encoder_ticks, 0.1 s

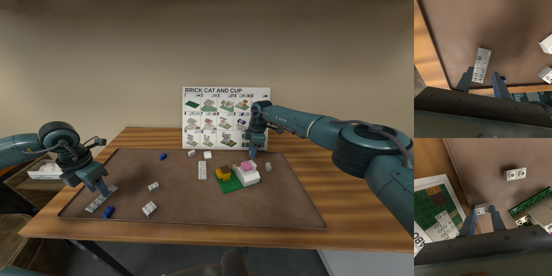R joints 91 7 -105 40 -78 82 -63, 623 -113 29, -1 -1 -100, -100 -7 1, 30. L joints 94 91 -96 123 -92 88 21, 328 399 51, 0 0 -100, -19 -98 0, 42. Torso joints 412. Base. Camera 116 14 442, 81 13 -57, 16 -99 0
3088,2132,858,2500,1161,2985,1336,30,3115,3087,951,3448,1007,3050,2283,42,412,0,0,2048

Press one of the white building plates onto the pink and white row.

3101,2135,861,2507,1163,2996,1339,0,3116,3087,951,3449,1007,3050,2283,42,412,0,0,2048
